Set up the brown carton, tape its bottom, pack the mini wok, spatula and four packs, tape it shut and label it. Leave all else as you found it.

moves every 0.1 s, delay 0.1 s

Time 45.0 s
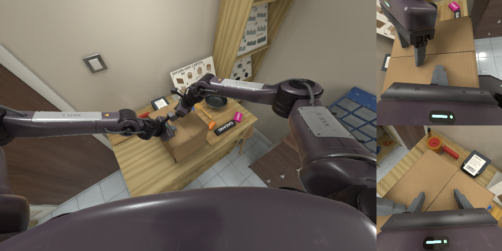C556 R476643362444582512520499598075e572563310 L479643338539577550552527419000e389553280 E494556

L491484498
L482469498e485480486
L473471508500499501500
L465484518500499502540
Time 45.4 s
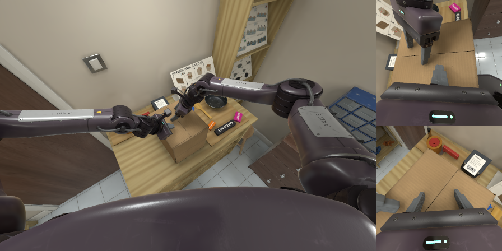C556 R476644362444582511520500598075e572563310 L476637337539577550552527419000e385549277 E494556

L462493525500499503540
L462497528501500503540
L463498528501500503540e496495494
L463498527500499502540e499495498
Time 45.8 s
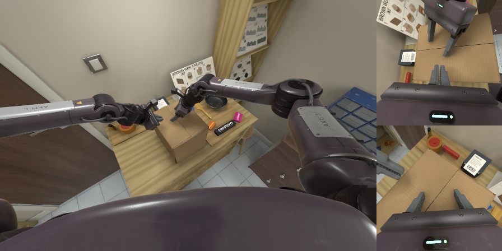C556 R476644362444582511520500598075e572563310 L460633348535578551551529419011e380546271 E494556

L463498527500499502536
L463498527501499503500
L463498527501499503500
L462499527
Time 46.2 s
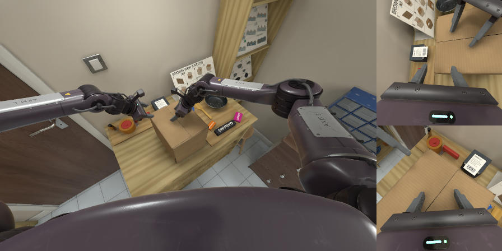C556 R476644362444582511520500598075e572563310 L443632360532579552551531420061e379545269 E494556

L463501526500500502500
L463501526500499503500e508500511
L463502526e509499512
L462503525501499502500
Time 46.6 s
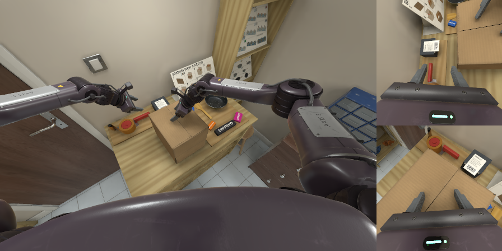C556 R476644362444582511520500598075e572563310 L426632372529580552551533420061e381545271 E494556

L462504524
L462504525501500502500
L462504524
L465503522500499502500
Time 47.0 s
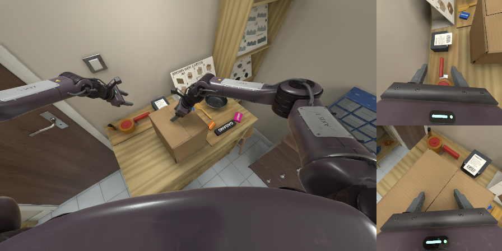C556 R476644362444582511520500598075e572563310 L408634383527581553550535421061e385547276 E494556

L479501513
L495500504
hold
hold
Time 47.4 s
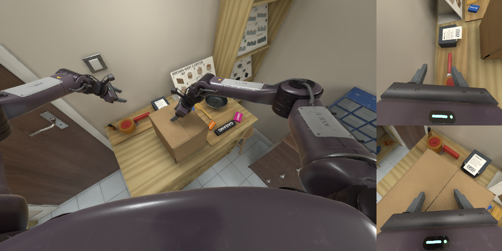C556 R476644361444582511520500598075e572563310 L398635390525581553550536421061e390550281 E494556

hold
L501501499
L501503499
R502506500e496504501 L501504499e503505503
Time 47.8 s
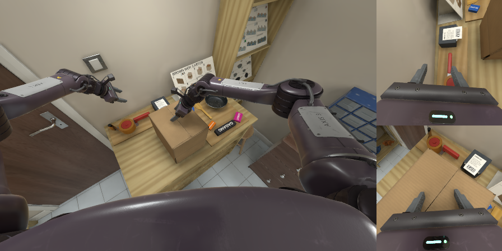C556 R476644361444582511520500598075e572563310 L398635390525581553550536421061e389550281 E494556

Re498506501 L501506499e504508504
Re497507501 L501508499e503511503
Re497508501 L500510500e503513503
Re498509501 L500513499e503515503
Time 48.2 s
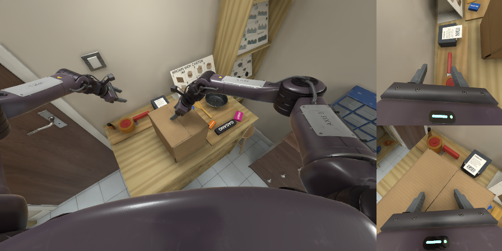C556 R476640362444582511520500598075e573561310 L398635390525581553550536421061e390549281 E494556

Re498510501 L501514499e503517503
Re498511501 L501515499e503518503
R502505500e498511501 L501517499e503519503
Re498511501 L501517500e503520503
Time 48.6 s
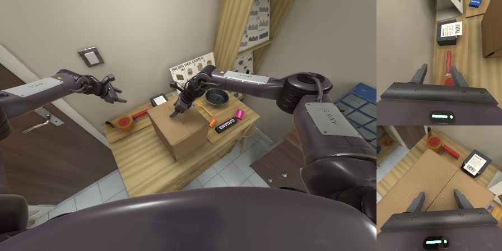C556 R476634362444582511520500598075e574558311 L398635390525581553550536421061e390550281 E494556

Re499512501 L501518500e503522503
Re499514501 L501519499e503523503
Re498513501 L501520499e503523503
Re498513501 L501521499e503523503
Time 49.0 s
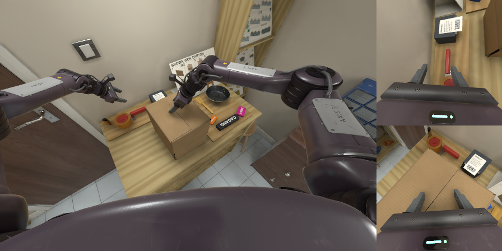C556 R476625361444582511520500598075e575554310 L398635390525581553550536421061e390549281 E494556

Re498514501 L501521499e503524503
Re497514501 L501521499e503524503
Re497513501 L501521499e503523503
Re497513501 L501521499e503523503
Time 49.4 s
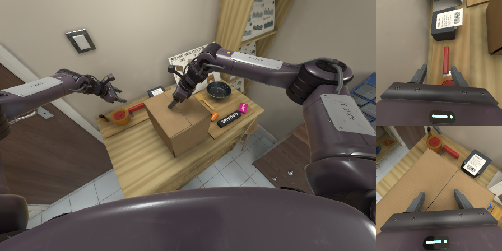C556 R476615361444582511520500598075e576549310 L398635390525581553550536421061e390549281 E494556

Re497513501 L501520499e503523503
Re497512501 L501519499e503522503
R502506500e496511501 L501518500e503521503
Re496512501 L501517500e503521503
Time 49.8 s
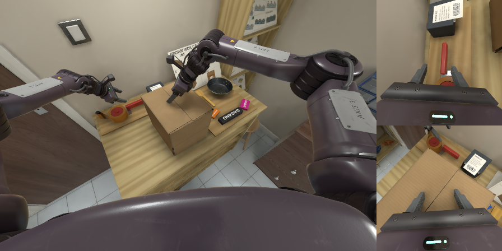C556 R476606362444582511520500598075e576545310 L398636390525581553550536421061e390550281 E494556

Re496512501 L501516499e503519502
Re496510501 L501514499e503517502
Re496509501 L501513499e503515503
Re496508501 L501511499e503514503
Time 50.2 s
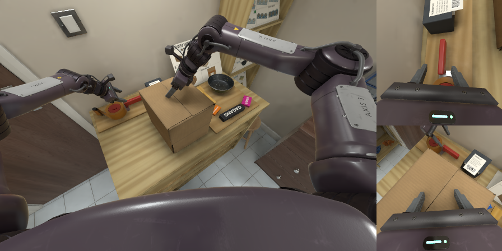C556 R476598362444582511520500598075e576541310 L398635390525581553550536421061e390549281 E494556

Re496507501 L501509500e503512503
L500507499e503509503
R502507499 L501505499e503508503
L501503499
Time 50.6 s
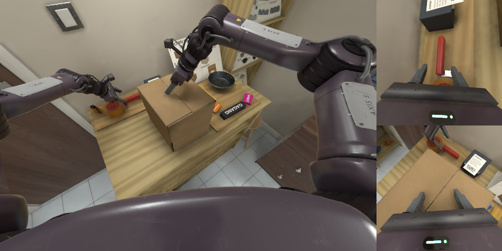C556 R476593362444582511520500598075e576539310 L398635390525581553550536421061e390549281 E494556

hold
hold
L501500499
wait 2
L502509504
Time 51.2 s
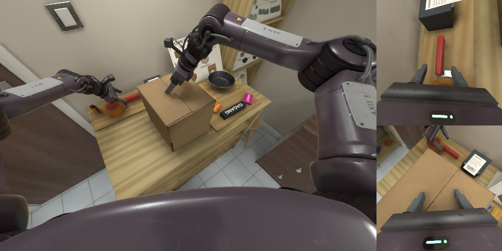C556 R476593362444582512520500598075e576539309 L398635390525581553550536421061e390550281 E494556

L502519509
L503523511
L502521511
L502521510
